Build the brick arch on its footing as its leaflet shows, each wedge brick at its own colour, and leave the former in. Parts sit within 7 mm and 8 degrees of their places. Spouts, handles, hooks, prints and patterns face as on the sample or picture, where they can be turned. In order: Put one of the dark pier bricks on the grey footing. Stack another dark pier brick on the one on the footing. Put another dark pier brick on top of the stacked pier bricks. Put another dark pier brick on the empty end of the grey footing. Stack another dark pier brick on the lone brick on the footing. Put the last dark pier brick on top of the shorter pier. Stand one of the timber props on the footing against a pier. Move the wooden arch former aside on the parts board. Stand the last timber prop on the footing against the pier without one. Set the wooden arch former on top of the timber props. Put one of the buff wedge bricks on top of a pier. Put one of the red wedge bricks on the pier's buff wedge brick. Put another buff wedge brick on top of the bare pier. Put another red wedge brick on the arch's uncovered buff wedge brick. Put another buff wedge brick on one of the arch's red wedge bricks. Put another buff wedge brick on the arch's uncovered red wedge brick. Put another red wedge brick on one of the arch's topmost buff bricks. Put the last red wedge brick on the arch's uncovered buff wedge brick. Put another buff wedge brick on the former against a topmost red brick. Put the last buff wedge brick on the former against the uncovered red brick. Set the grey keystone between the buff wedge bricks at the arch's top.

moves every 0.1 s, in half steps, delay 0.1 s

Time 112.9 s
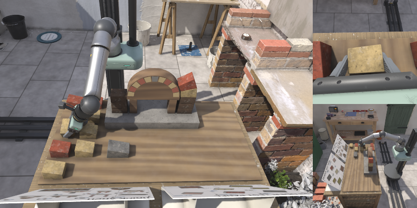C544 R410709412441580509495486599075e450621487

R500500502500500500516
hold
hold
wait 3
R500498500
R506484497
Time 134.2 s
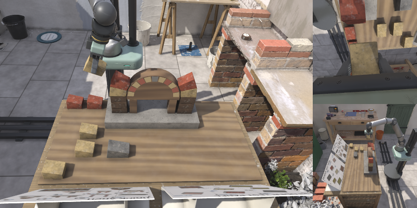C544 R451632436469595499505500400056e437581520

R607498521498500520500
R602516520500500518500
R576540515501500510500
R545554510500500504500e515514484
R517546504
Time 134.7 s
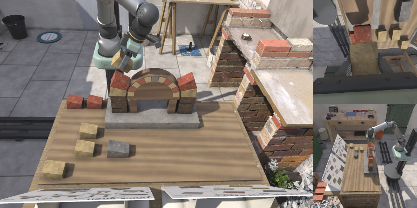C544 R476637441455589498505500400056e449585515

R504530502500500500500
R500510502
R500500500
hold
hold
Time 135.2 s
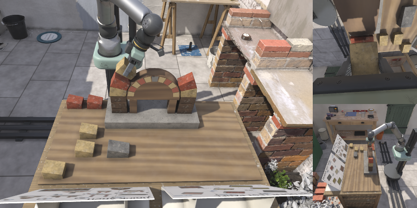C544 R477643441455589498505500400056e449586515

R498512500
R496528502
R496530502
R500520500
R500512500
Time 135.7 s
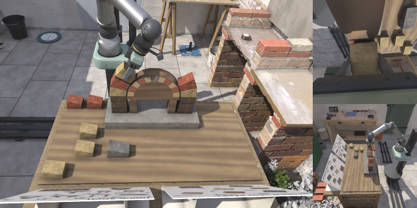C544 R477649441455589498505500400056e449586514

R500506500
R500502500498500500500
hold
hold
R500500502500500500516
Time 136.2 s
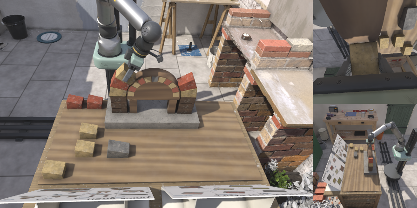C544 R477650441455589497505500400056e449586514

hold
R500500500
hold
R500498500
R504482502
R512462501
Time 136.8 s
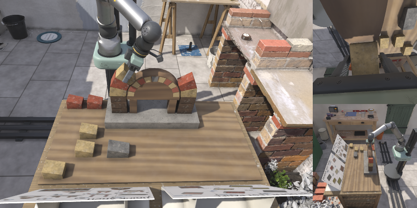C544 R477649441455589497505500400072e449586514

R522430500
R528404501
R520392502
R504404500
R465472491
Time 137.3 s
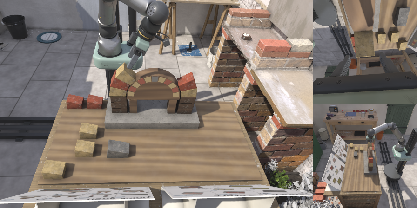C544 R482626442455589497505499400072e455587515

R428546479500500500504
R412576463500500496500
R419578452499500492500
R426578443498500482500e443514478
R429578437495500474500
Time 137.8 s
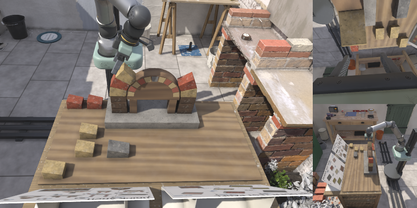C544 R463639433459591497505499400076e441586513

R431574435495498470500
R437572432495498468500
R437570428495500468500
R438570426495500470500
R442566419495498470500
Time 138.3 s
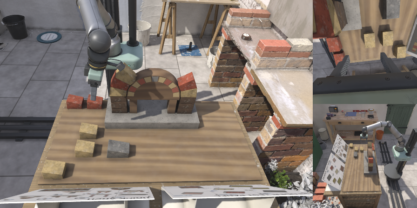C544 R444660414487599493505494400076e425597503

R445564415495498468500
R455568414495500468500
R470576419493500471500
R489590435496500476500
R503596453496500482500
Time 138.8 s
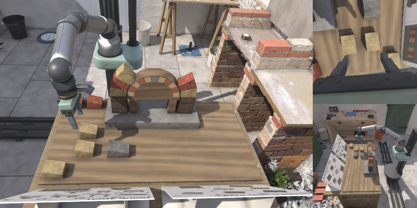C544 R432680391515598488502488401076e417624487

R511578473
R509548487
R508522495
R502506498500500500500
R500500502
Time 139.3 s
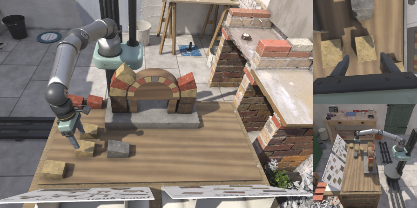C544 R434695386521597487502487401076e418633484

hold
hold
R506524495
R511548491500498498500
R513560491
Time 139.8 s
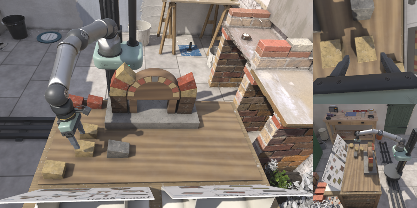C544 R435699385521597488502487401076e419637482

R511552493498500500500
R512540495
R508528495
R502516498
R500508500500500500460
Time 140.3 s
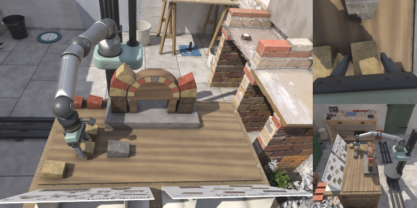C544 R438710384522597487503486401076e420642481

R500504500500500500460
R502502498500500500460
R502506498500500500490
R502506498500500500490
R502506498500500500490
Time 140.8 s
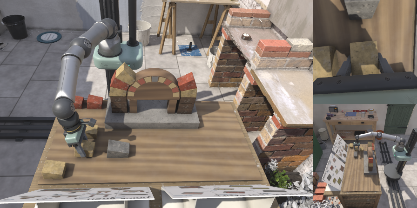C544 R438710384522597488503487401056e421643481

R502506498498500500490
hold
hold
R500488498
R500464498500502500500
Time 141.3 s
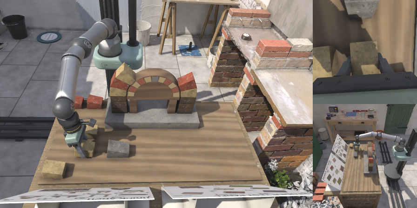C544 R438710384522597488503487401056e421642481

R500422500500508498500
R504390502504516498500
R519382512510532495500
R543392524515550490500
R556402537517562488500e502424522
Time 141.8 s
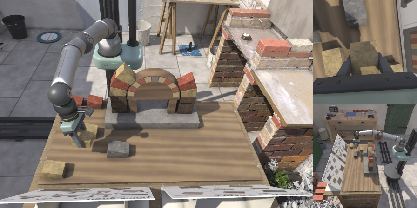C544 R441686385522597488483492402056e424631483

R566414542519566488500
R573422545521570490500
R577426549523572490500
R579430548523570490500
R579432548523570490500
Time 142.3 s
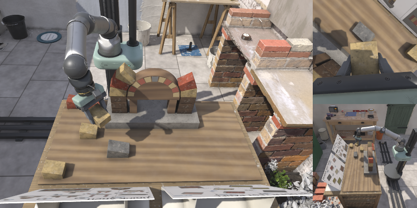C544 R460664397525596491426513434056e429611492

R581434548523570490500
R581434550523570492500
R581436550525570491500
R583438550525570491500
R581438550525572493500
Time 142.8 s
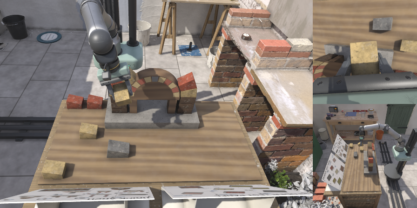C544 R483647411529596495404529499056e440599500

R584440552525570493500
R586442552525570493500
R586446552525570493500
R588450554528570495500
R590454555528570495500
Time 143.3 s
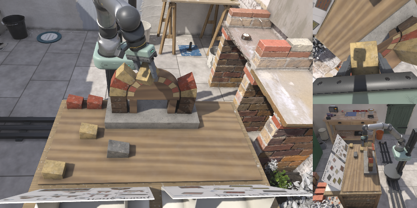C544 R507631425532595498429525565056e453593508

R594464555528570495500
R594476557528568495500
R594506555526560497500
R588536554520550498500e524490522
R562560538514534499500e508488517
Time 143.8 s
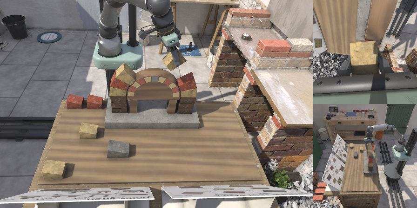C544 R533627441534594501482505598056e464591514

R532568519508518499500
R513556507
R502532504500502498500
R498510500
R498502498500500500500
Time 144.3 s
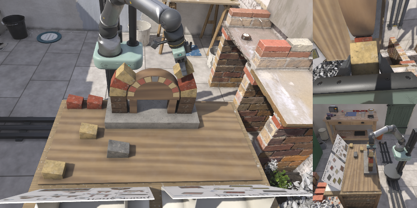C544 R540641445535593502495500600056e464589515

hold
hold
R504514500
R508532499
R506534499
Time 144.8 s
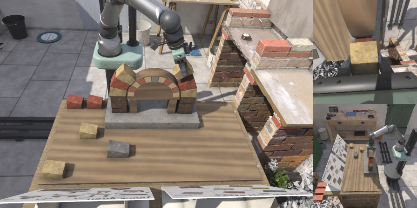C544 R541644445535594502495500600056e464590515

R500524500
R498514500
R500508500
hold
hold
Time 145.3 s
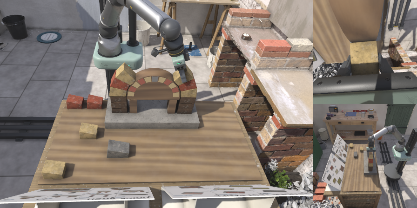C544 R542650445535594502495500600056e464590514

hold
R500500500500500500516
hold
hold
hold
R498492500
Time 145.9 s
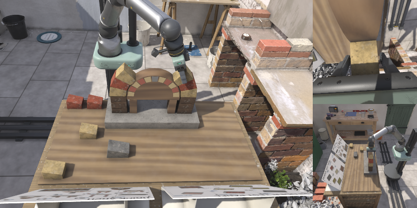C544 R542650445535594502495500600072e464590514

R494474501
R480450500
R460424502
R434418505
R412430509500500502500
